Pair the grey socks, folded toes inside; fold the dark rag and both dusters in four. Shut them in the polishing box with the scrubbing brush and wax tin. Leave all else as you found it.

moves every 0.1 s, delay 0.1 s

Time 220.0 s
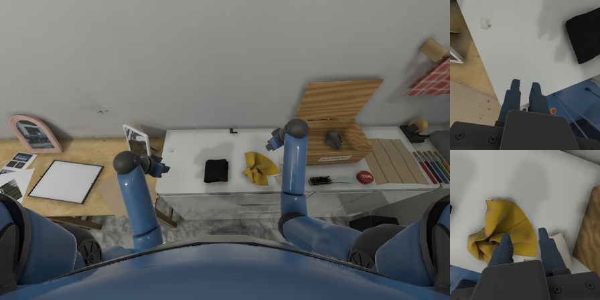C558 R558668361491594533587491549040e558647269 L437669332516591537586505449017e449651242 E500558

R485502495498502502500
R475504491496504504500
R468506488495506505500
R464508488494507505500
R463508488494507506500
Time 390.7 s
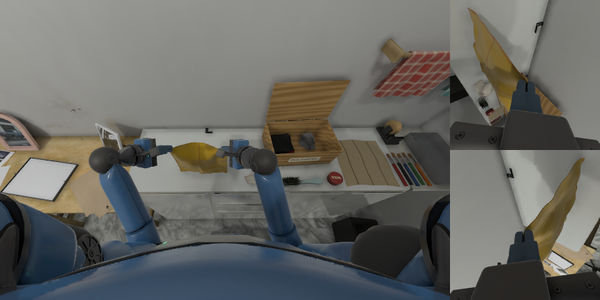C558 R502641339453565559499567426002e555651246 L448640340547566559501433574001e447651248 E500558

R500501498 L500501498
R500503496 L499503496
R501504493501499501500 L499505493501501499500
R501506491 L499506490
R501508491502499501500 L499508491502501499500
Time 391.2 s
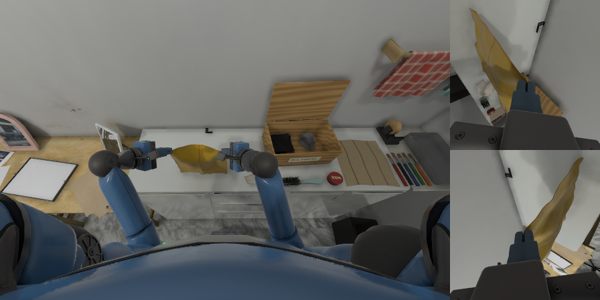C558 R502642337452565560500567426002e556651244 L448642337549565559501432574001e448651245 E500558

R501509493502499501500 L499510493
R500511496500499501500 L499512496499501499500
R500513500497499501500 L500514500497501499500
R500514505495500501500 L499514504496500499500
R500513508494500500500 L499513507494500500500
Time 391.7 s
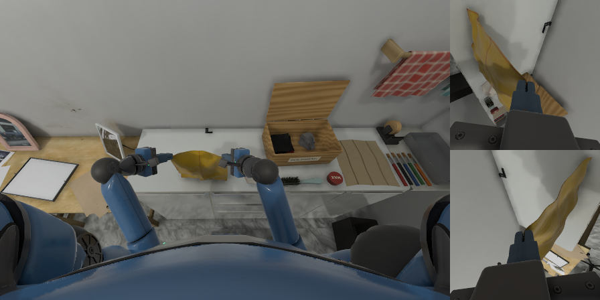C558 R502649335450565558500567425002e559651238 L447648336551565557501433575001e450651241 E500558

R501513510494500500500 L500513510493500500500
R501513511494500500500 L501513512493500500500
R500512514493500500500 L500511514494500500500
R500511516493500500500 L500510517494500501500
R501510518494500500500 L500510518493500501500
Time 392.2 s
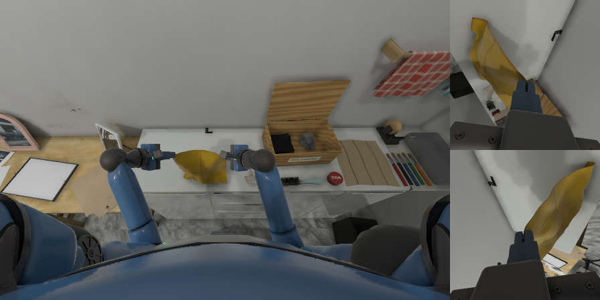C558 R502656342450571550499557418002e556651245 L447655342551571549501443582001e447651248 E500558

R500509519494500500500 L500510519494500500500
R500509519494500500500 L500510519494499500500
R500510518494500500500 L500510518494500500500
R501511518494500500500 L500510517494500500500
R501511518494500500500 L500511517494500500500
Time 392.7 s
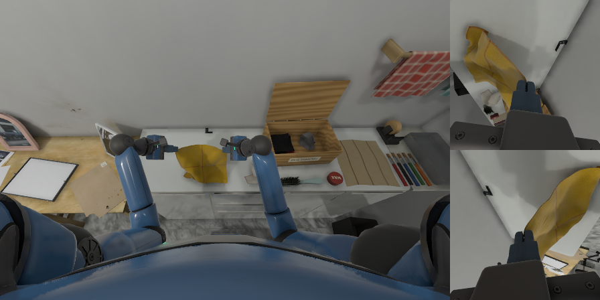C558 R502661352450576541500547412002e552650257 L448661352551577540501454589001e443649259 E500558

R500511517494500500500 L500511517494500500500
R500511517494501499500 L500511517495500500500
R500512517494501500500 L500512517495500500500
R501512516494500500500 L500512517494499500500
R501511515494500500500 L500511516494499500500
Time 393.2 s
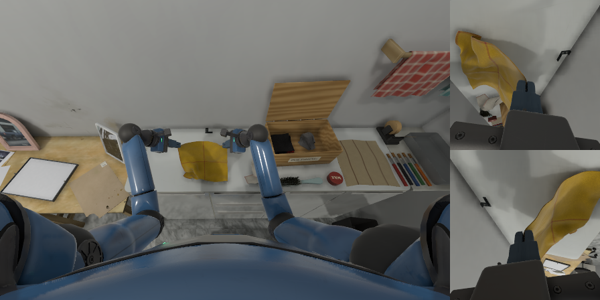C558 R502668362450581532499536407002e550647268 L448668362551581531501464593001e440646270 E500558

R500511515495500500500 L500511514495500501500
R500512515495500500500 L500512514495500501500
R500512514495500500500 L500512514495500500500
R500512514495500500500 L499512514495500500500
R500512513495500500500 L500512513495500500500
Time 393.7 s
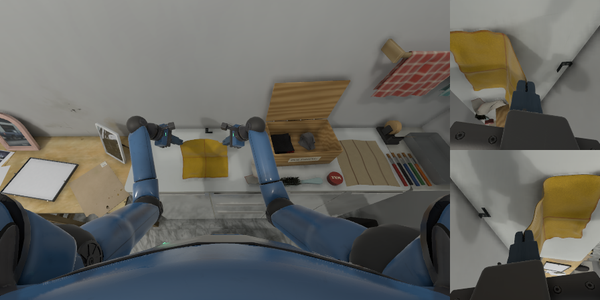C558 R502675370450583523499526404002e548643279 L448675370550583522501474597001e439642280 E500558

R501509510496500500500 L500509510496500500500
R501506506497500500500 L500506507497500500500
R500502503
L500500500
hold
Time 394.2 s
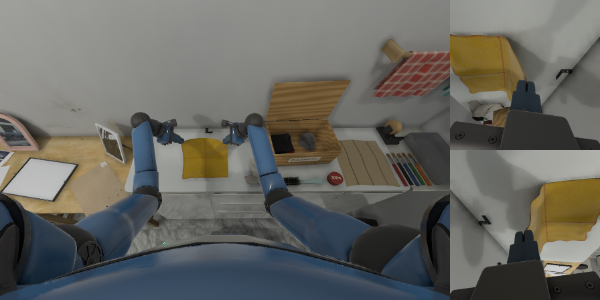C558 R502679374450585518499521402002e548640285 L448679374550585517501480598001e437639287 E500558

hold
hold
hold
hold
hold
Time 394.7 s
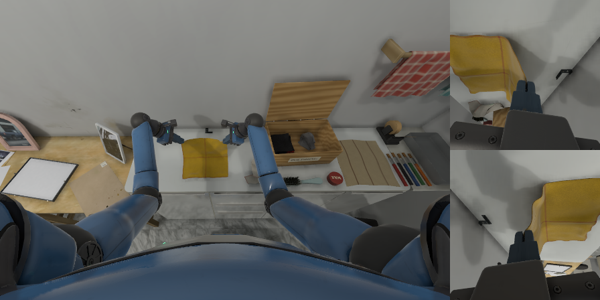C558 R502679374450585518499521402002e548640285 L448679374550585517501479598001e437639287 E500558

R500499497501500500500 L500499497501500500500
R500499493503500500500 L500499493503500501500
R501499489505500499500 L501499488505500501500
R501499486506501499500 L501498485506500501500
R500499484507501499500 L501499483507500500500
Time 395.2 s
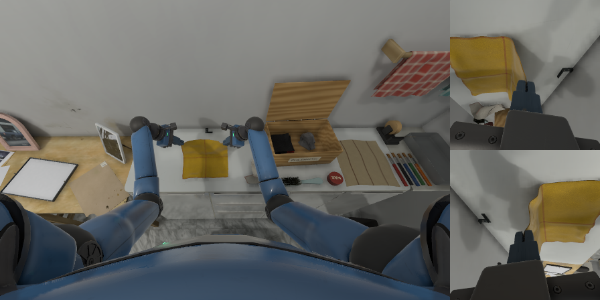C558 R503678370451584523499526403002e548642281 L448678370549584522501474597001e438641282 E500558

R500500484507500500500 L501500482507500500500
R500502484507500500500 L500502482507499501500
R500504484507500499500 L500503483507499501500
R501505484506500499500 L500505482506500500500
R501505484506500499500 L500506482506500500500
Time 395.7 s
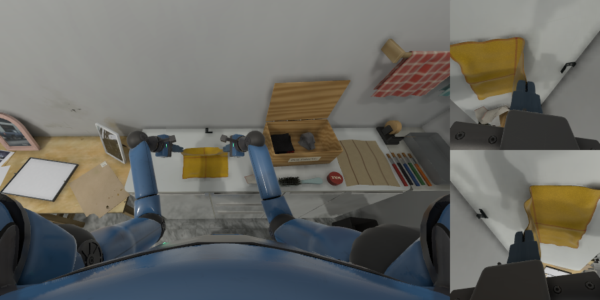C558 R503679362452581534499539408002e550647267 L448679361548581534500461592001e442647267 E500558

R500506485507500499500 L501506483506500501500
R500507485507501500500 L501506483506500501500
R500508486506501500500 L500507484506500500500
R500508487505500499500 L500509486506500500500
R500509488505500499500 L501510487506499501500
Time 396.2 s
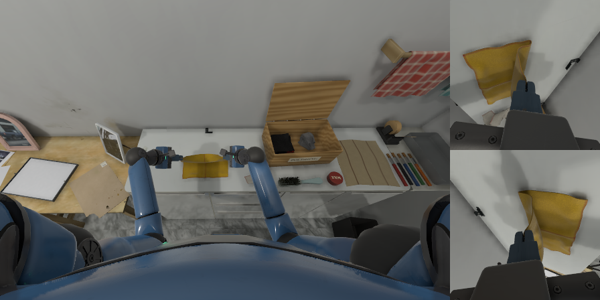C558 R503683354453577544499549413002e553650254 L448683352548577543501451587001e445650253 E500558

R501510489505500500500 L501510487505499501500
R501510489506500500500 L501510487505500500500
R500510489506501499500 L501510487505500500500
R500510490505501499500 L501510488505499501500
R500510490505500500500 L500510489505499501500
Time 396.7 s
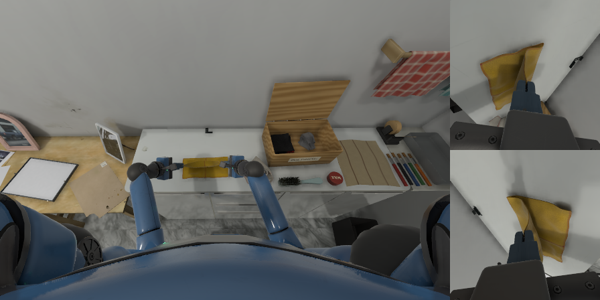C558 R503689348455572552499558418002e557651243 L449689345546573551501442582001e449651241 E500558

R501510490504500500500 L500510490504500500500
R501510491503500500500 L500510491504500500500
R500510492503500499500 L501510492503500500500
R500509492504501499500 L500509492503499501500
R500509492504501500500 L500509492503499501500
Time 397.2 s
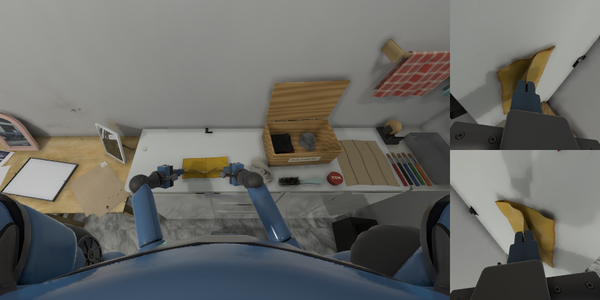C558 R503694343455569557500564423002e559650236 L449694340546569556501437577001e453650234 E500558

R500509492503500500500 L500509492504500500500
R501508493502500499500 L500508493
R501506495 L501506495
R500506495 L501506495500500501500
R500506495 L500506495
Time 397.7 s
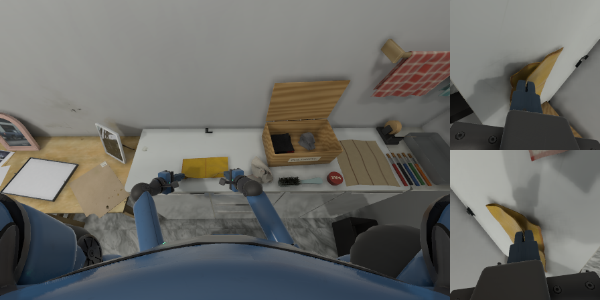C558 R503699339456567560499567426002e562650232 L449699336545567559501433575001e455649229 E500558

R500505496 L500505496
R500503497 L500503498500499500500
R500501499
hold
L500500500
hold
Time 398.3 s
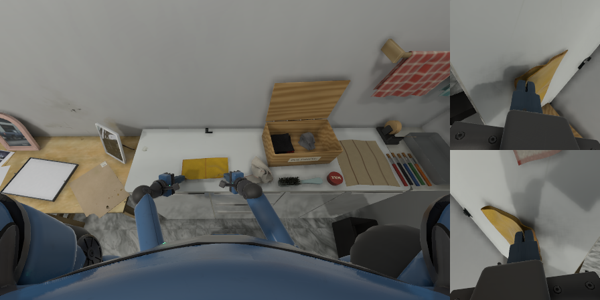C558 R503701338456567560500567425002e562650230 L449701335544567560500433575001e456649228 E500558

hold
R500500500500501500511 L500499500500500500512
hold
L500500500
hold
hold
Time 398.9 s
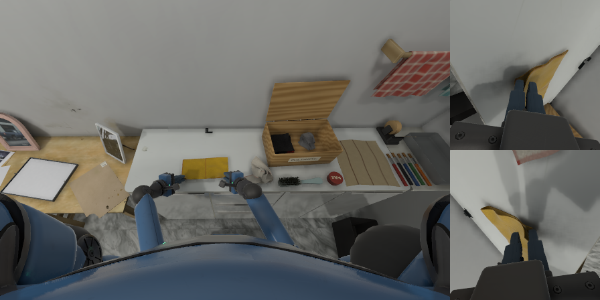C558 R503701338457567560499567425013e562650231 L449701335544567560500434575013e456649228 E500558

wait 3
R501499498 L499499499
R503499497499499500500 L497499498
R505498496 L495499497499500500500
R507497495498500500500 L493497497497500500500
R509495495496500499500 L491495497496500501500
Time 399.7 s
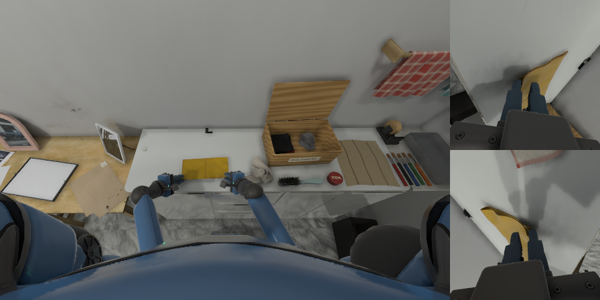C558 R505700337456567560500566425013e563649229 L448700334544567559500434575013e456649228 E500558

R510493497495501498500 L490493497495499501500
R510491497495501498500 L491491497495499501500
R509489497495501498500 L492489498495499502500
R505490498495497495500 L493490499495502505500
R502492500496493492500 L495492500496505507500
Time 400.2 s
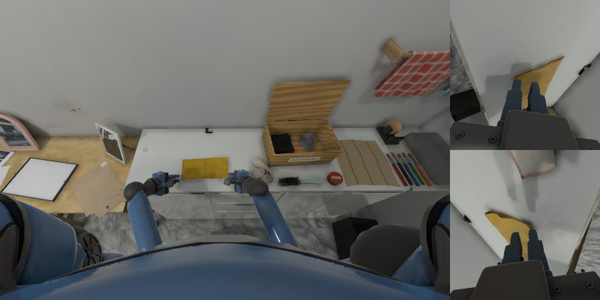C558 R510696334459574554500559419013e562649228 L443696332542573554501441581013e456649230 E500558

R501496501498494494500 L497495501498504505500
hold
hold
hold
R500496501499495495521 L499496501500504504500
